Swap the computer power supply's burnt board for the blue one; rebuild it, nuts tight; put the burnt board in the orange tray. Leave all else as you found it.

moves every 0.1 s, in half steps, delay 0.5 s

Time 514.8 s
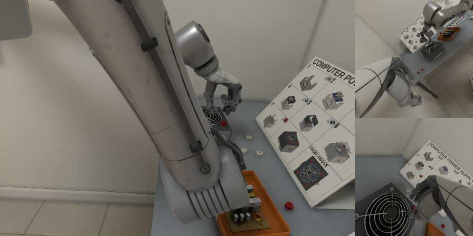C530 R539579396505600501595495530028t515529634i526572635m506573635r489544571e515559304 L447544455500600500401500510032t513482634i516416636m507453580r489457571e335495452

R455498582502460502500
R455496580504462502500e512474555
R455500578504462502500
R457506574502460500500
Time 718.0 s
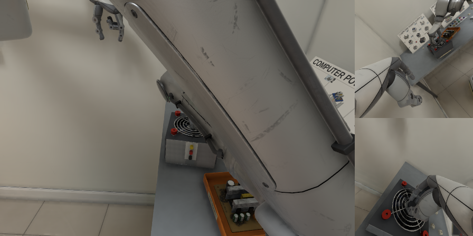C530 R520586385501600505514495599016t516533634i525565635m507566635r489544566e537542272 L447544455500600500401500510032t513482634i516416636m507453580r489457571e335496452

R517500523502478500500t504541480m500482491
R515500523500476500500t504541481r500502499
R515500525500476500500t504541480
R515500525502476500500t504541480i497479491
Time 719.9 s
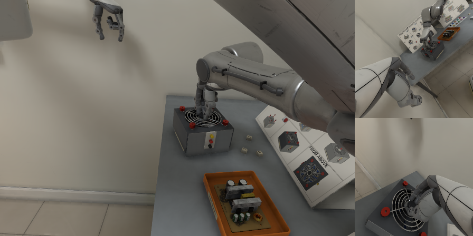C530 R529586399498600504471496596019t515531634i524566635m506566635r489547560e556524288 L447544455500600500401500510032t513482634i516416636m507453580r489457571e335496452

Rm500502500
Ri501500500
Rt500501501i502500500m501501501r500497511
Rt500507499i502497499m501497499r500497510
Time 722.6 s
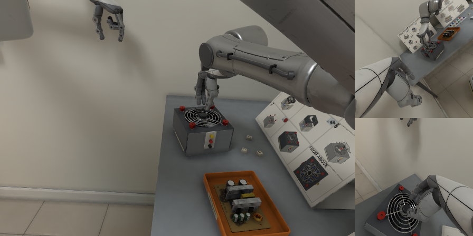C530 R529577399498600504470496595025t515531634i526571636m507571635r489544571e558519288 L447544455500600500401500510032t513482634i516416636m507453580r489457571e335495452

R518496489500462500500
R518496489500462500500
R516496489500460500500
R516496489498460502500
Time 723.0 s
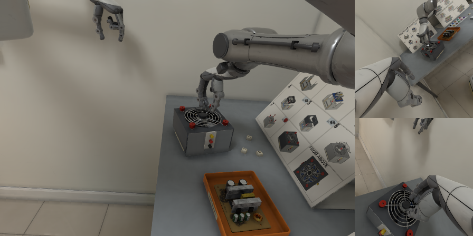C530 R532578397498600504449496586025t515531634i526571636m507571635r489544571e564508291 L447544455500600500401500510032t513482634i516416636m507453580r489457571e335495452

R516496489498460502500
R514498489498462500500
R516498489500462500500
R516496489500462500500
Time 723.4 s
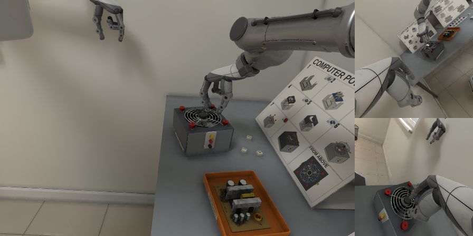C530 R536578395497600504428496569025t515531634i526571636m507571635r489544571e567500296 L447544455500600500401500510032t513482634i516416636m507453580r489457571e334495452

R517496487498460500500
R516498489498462500500
R514498491498466500500
R512498490498470500500e497496534
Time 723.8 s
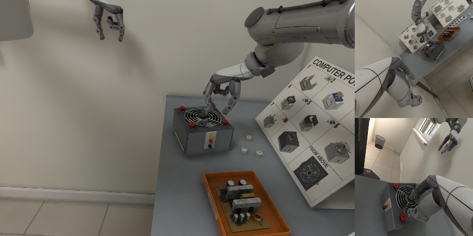C530 R539577393496600502411495546025t515531634i526571636m507571635r489544571e567499301 L447544455500600500401500510032t513482634i516416636m507453580r489457571e334495452

R506498492500480500500
R502498496500490498500
hold
R500498498
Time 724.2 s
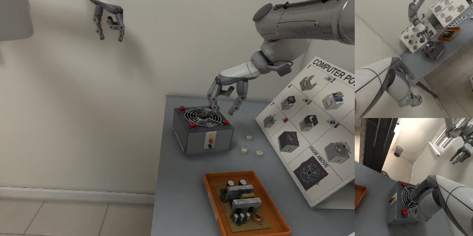C530 R543577391495600502402495520025t515531634i526571636m507571635r489544571e567500307 L447544455500600500401500510032t513482634i516416636m507453580r489457571e334495452

hold
hold
hold
R500514498
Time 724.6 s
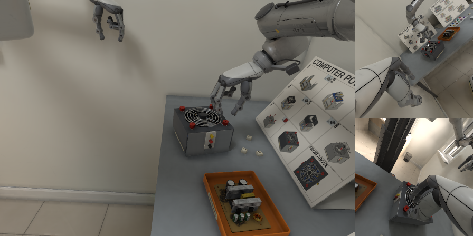C530 R544577390495600501400495505025t515531634i526571636m507571635r489544571e566499310 L447544455500600500401500510032t513482634i516416636m507453580r489457571e334495452

R500530498
R500534498
R500528498500500500500
R500516498
hold
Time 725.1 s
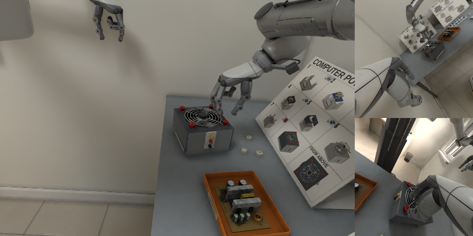C530 R545577390496600500400496504025t515531634i526571636m507571635r489544571e566499311 L447544455500600500401500510032t513482634i516416636m507453580r489457571e334495452

R498498498
hold
Rt500502500i500497500m500498500
R500500498500502500500t501505500i500494500m500495500
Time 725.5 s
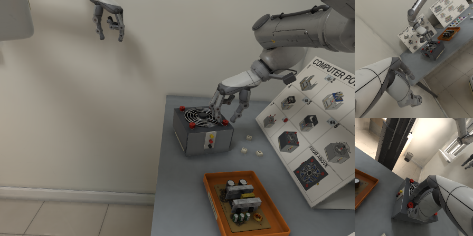C530 R545584390495600500400495504025t515531634i526571636m507571635r489544571e565503312 L447544455500600500401500510032t513482634i516416636m507453580r489457571e334495452

R500502498500504500500i500494500m500495500
R500502498500506500500t501504500i500494500m500495500
R500500498500506500500t501504500i500495500m500495500
R500500498500510500500t500499500m500495500
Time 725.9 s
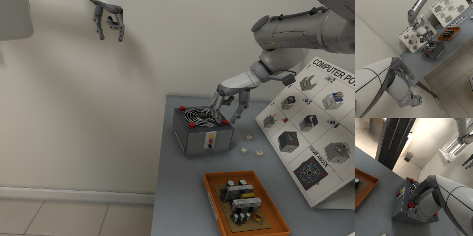C530 R545584390495600500400495504025t515531634i526571636m507571635r489544571e565503312 L447544455500600500401500510032t513482634i516416636m507453580r489457571e334495452

R500498498500514500500t500503499i499497499m500499499
R500498496500524500500t501507498i499496498m500499499r500500498
R500498496502536500500t501511497i498495498m500498498r500500497e505496464
R500500498502556500500t501510497r500500497
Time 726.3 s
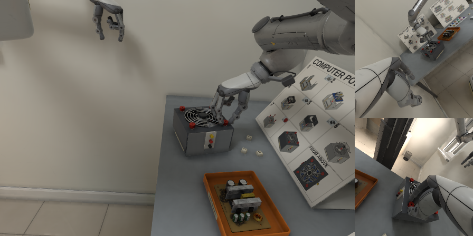C530 R545585390495600500400495508014t516535634i526564636m507565635r489544571e565504311 L447544455500600500401500510032t513482634i516416636m507453580r489457571e334495452

R500498498502570500500t501510497i499494498m499496498r500500497
R500498496502578500500t500510497r500500497e507486434
R500500498502578500500t500509497i499493497r500500497
R498500498502578500500t500509497m500498499r500500497
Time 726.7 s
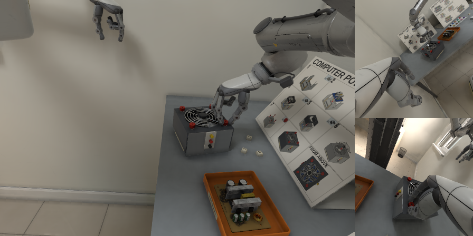C530 R545585390496600500402496521011t516536634i526563636m507564635r489544570e565504308 L447544455500600500401500510032t513482634i516416636m507453580r489457571e334495452

R498500498502578500500t500508498m500499500r500501497e485528437
R496500498502578500500t500509498i498493498r500501497
R496500500502580500500t500509497r500501497
R496500500504580498500t500509497
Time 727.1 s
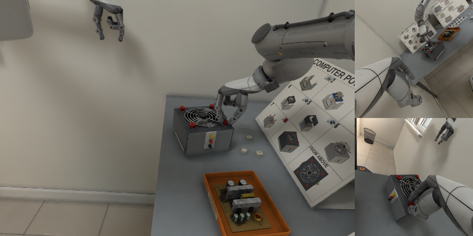C530 R545585390497600502425496566009t517538634i527563636m506562634r489544566e567501296 L447544455500600500401500510032t513482634i516416636m507453580r489457571e334495452

R498500500504580498500t500510497r500501498
R498500500502580496500t500510497
R500500500500580496500t500509497i499496498r500501499
R502504500500580498500t499505499i499499500m501501501r500500501
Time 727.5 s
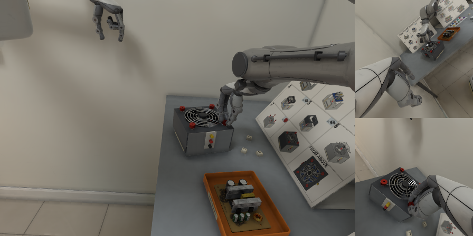C530 R545585390498600503471497596009t516537634i526563635m506562634r489545563e564506283 L447544455500600500401500510032t513482634i516416636m507453580r489457571e335495452

R500506500500578498500t500504499i500499500m501500500r500500502
R500506500498564498500t500504499m500499499
R500506498498544498500t500506499i500499500m500497499
R500506498498522498500t500506498i499499500
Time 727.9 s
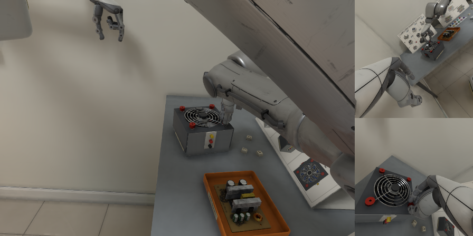C530 R545584390500600504527496596006t517538633i526560635m506562634r489546560e550528275 L447544455500600500401500510032t513482634i516416636m507453580r489457571e335495452

Rt500506498i499498499r500500499
R500508498498502498500t500505498m500498499
Rt500505499r500501498
Rt500505499
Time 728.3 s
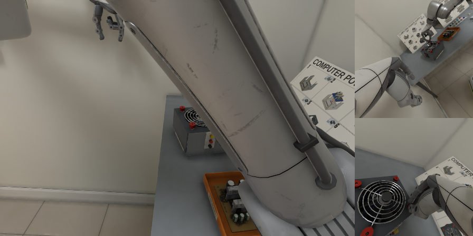C530 R545584390502600504569496572002t517541633i525557634m507561634r489546562e536545281 L447544455500600500401500510032t513482634i516416636m507453580r489457571e335496452

Rt500505499i500499500
Rt499501500i500502501m500501500r500499502
Rt498493501i501509501m500506500r500497507
Rt498488501i501513501m500510501r500498506
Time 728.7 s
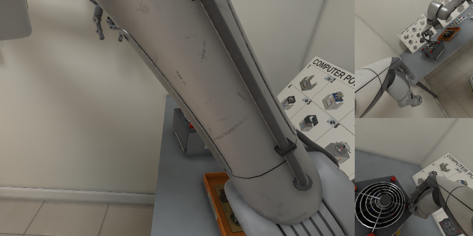C530 R545583390503600504573495568000t517543632i525557634m507561634r489546561e533547283 L447544455500600500401500510032t513482634i516416636m507453580r489457571e335496452

Rt498486502i501513501r500497508
Rt497485503i500507501r500499506
Rt497484503
Rt497483503
R496506494t497482503
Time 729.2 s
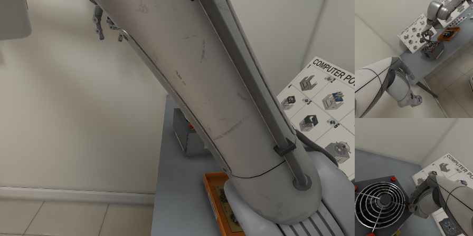C530 R545583390503600504573495568005t517542632i525562635m507564634r489545564e533547283 L447544455500600500401500510032t513482634i516416636m507453580r489457571e335496452

R500490496500496500500t499495501
R500474498500492500500t501504500
R500474498500480500500t501507499
R500484500500468500500t501506499
